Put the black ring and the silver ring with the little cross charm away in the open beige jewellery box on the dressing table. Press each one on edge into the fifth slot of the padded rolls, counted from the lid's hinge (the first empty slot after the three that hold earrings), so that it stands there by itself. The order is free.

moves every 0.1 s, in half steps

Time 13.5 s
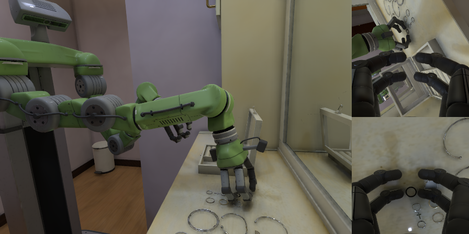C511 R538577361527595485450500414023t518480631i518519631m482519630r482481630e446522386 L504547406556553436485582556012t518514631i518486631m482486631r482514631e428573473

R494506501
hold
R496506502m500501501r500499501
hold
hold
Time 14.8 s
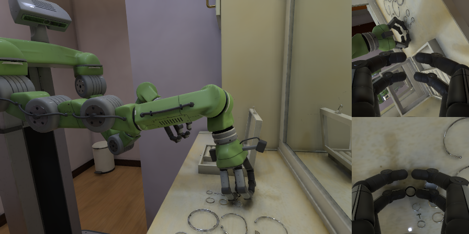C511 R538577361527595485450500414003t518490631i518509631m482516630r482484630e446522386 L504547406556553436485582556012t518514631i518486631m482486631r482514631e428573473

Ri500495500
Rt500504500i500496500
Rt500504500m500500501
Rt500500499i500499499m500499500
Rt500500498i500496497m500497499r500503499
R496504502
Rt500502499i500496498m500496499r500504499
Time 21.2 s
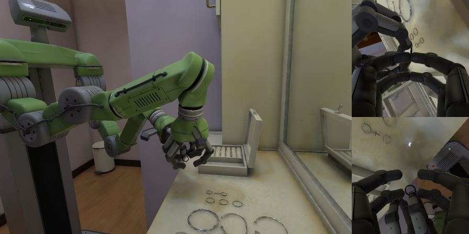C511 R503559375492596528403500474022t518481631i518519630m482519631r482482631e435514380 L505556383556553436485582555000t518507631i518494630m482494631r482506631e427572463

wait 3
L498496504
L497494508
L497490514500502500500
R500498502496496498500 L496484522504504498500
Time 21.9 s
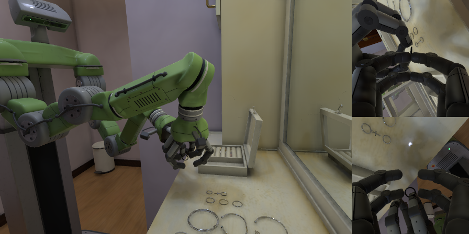C511 R503559375492596528403500474022t518481631i518519630m482519631r482482631e435514380 L505555384556553436485582555000t518507631i518494630m482494631r482506631e427572464

R504500500494490495500 L499480530508506497500
R510504497491482491500 L505482535514512495500
R514508495487476487500 L513488535523518494500
R517510493485470485500 L517490534529520493500
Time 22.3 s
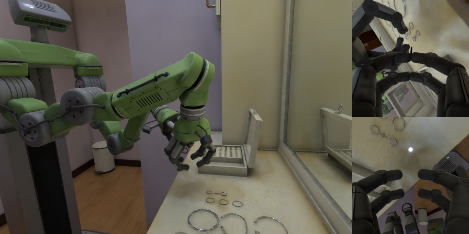C511 R505560374494597523406503465022t518481631i518519630m482519631r482482631e436516382 L506552389553556437491578562000t518507631i518494630m482494631r482506631e431569465

R519508494483468484500 L517492530531522491500
R519508494483468484500 L518492528529526489500
R519508494483468482500 L516494527529528491500
R519508492483468482500 L516494525527526490500
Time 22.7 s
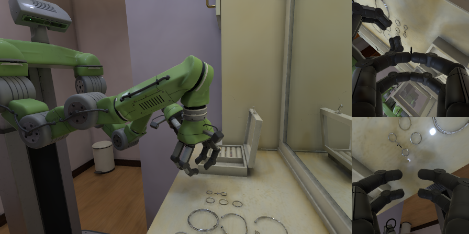C511 R510563372502599510419508441022t518481631i518519630m482519631r482482631e436519384 L510551396546567442511561579000t518507631i518494630m482494631r482506631e437564464

R519508492481468482500 L514496523527526490500
R519510492481468482500 L514498523527528490500
R519510494483468484500 L514498521527530490500
R519510494483470484500 L514500521525530490500
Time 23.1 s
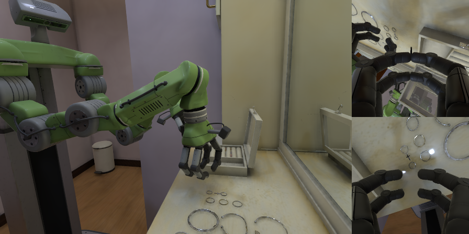C511 R515565370513599500436508423022t518481631i518519630m482519631r482482631e434525387 L513551401539575447532543584000t518507631i518494630m482494631r482506631e443558464

R519510492483470482500 L514502521523530490500
R519510492483468482500 L512502519523532490500
R519510492483468482500 L512502519525532492500
R517510491483470484500 L512500519523532492500
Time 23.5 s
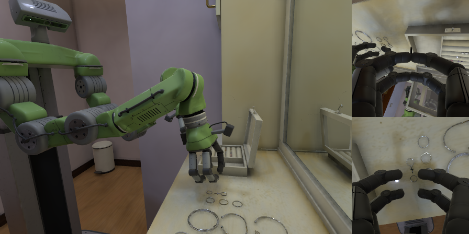C511 R520567368526596492456505410022t518481631i518519630m482519631r482482631e432531388 L516552405533581452553526581000t518507631i518494630m482494631r482506631e447553464

R517508491485472485500 L512502519521532492500
R512506495489478489500 L513504517521534492500
R506504497493486491500 L513506517521534494500
L515504517519534494500
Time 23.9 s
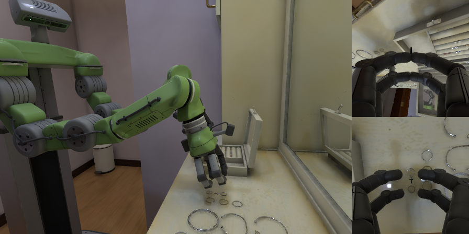C511 R523569366535593489472500404022t518481631i518519630m482519631r482482631e430536388 L519553409526587457572512568000t518507631i518494630m482494631r482506631e450548464

L513506517519534494500
R498498502500500500500 L513506517519536494500
L513508517517536493500
L515508517517536493500
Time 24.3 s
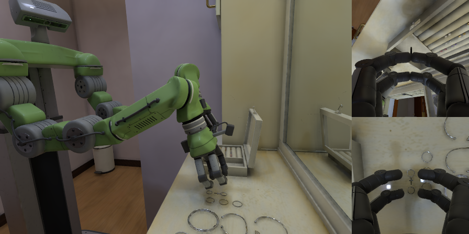C511 R523569366536593489472500404022t518481631i518519630m482519631r482482631e429536388 L522555412520591463588501548000t518507631i518494630m482494631r482506631e454542465

L513510517516536495500
L513508517514536495500
L513510517514538497500
L515510517514538497500
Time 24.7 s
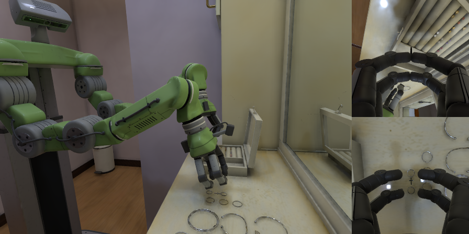C511 R523569366536593489472500404022t518481631i518519630m482519631r482482631e429537388 L525557416513594469597494522000t518507631i518494630m482494630r482506631e457537465

L515512515514536497500
L513514515512536497500
L513514515510538497500
L513514515510538499500
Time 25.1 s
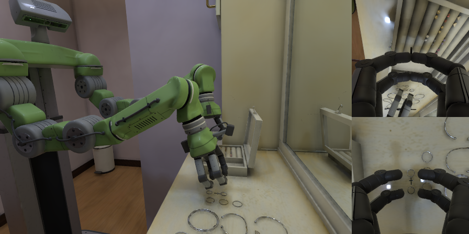C511 R523569366536593489472500404022t518481631i518519630m482519631r482482631e429537388 L528561419506597475600492495000t518507631i518494630m482494631r482506631e460531465

L513512515510534499500
L509508511508526499500
L503504508504516498500
L500502504
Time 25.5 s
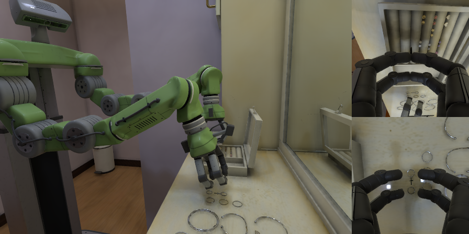C511 R523569366536593489472500404022t518481631i518519630m482519631r482482631e429537388 L531563421502598480596493475000t518507631i518494630m482494630r482506631e462526464

L498500504500502500500
hold
hold
R506504499501500506500 L496502502
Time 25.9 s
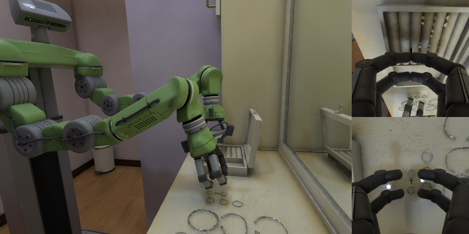C511 R523569366536593489472500404022t518481631i518519630m482519631r482482631e429537388 L531563421501598480596493474000t518507631i518494630m482494631r482506631e463525465

R516510495503500512500 L496508502
R527516490506500519500 L496514502
R533520489508500525500 L498518502
R527520490506500521500 L498516502
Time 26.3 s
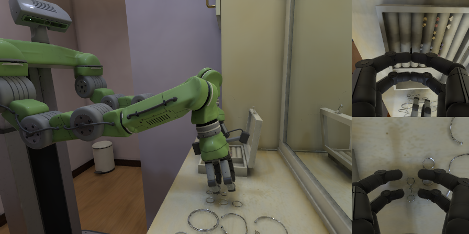C511 R529573364522597493472500404022t518481631i518519630m482519631r482482631e440525385 L531566421502598480596493474000t518507631i518494630m482494630r482506631e462528465

R514518495503500512500 L496514502t500497498i500504499
R504516498502500504500 L494512501
R498510500e508502497 L496510502e502500500
Re504510498 L496510502
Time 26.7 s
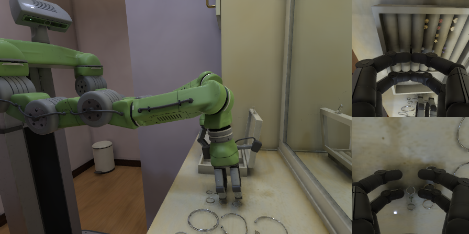C511 R531577364516599495472500404022t518481631i518519630m482519631r482482631e445518384 L531569421502598480596493474000t518507631i518494631m482494631r482506631e462529465

L496512502
R498498502500500500500 L498512502
L498506502
R496498502 L498502502
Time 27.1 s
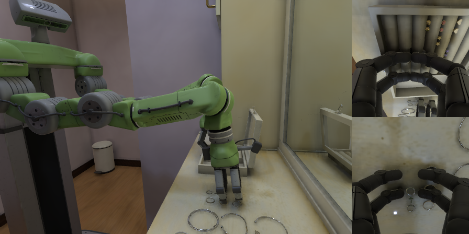C511 R531577364516599495472500404022t518481631i518519630m482519631r482482631e445518384 L531571421501598480596493474000t518507631i518494631m482494631r482506631e462530465

hold
hold
hold
hold
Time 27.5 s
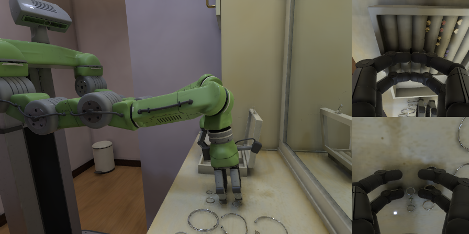C511 R531577364516599495472500404022t518481631i518519630m482519631r482482631e445518384 L531571421502598480596493474000t518507631i518494631m482494630r482506631e462530465

hold
R494498501
R494496503
hold
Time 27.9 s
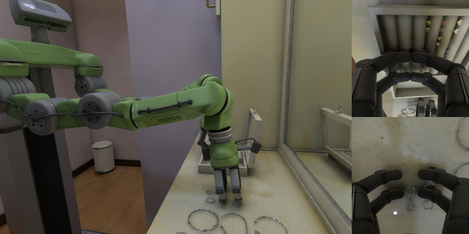C511 R531577364517598495472500404022t518481631i518519630m482519631r482482631e445519384 L531571421502598480596493474000t518507631i518494631m482494631r482506631e462530465

R494498501
hold
hold
Lt500498499i500502499m500503499r500497499
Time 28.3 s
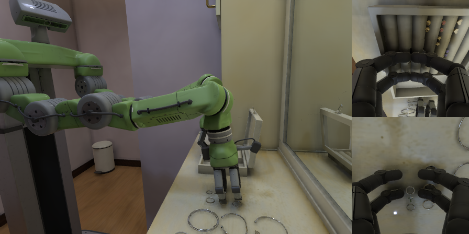C511 R531577364517598495472500404022t518481631i518519630m482519631r482482631e444519384 L531571421502598480596493474000t518507631i518494631m482494631r482506631e462530465

Lt500499500i500501500m500501500r500499500
Lt500501500i500499500m500499500r500501500
Lt500502500i500498500m500498500r500502500
Lt500503500i500497500m500498499r500502499
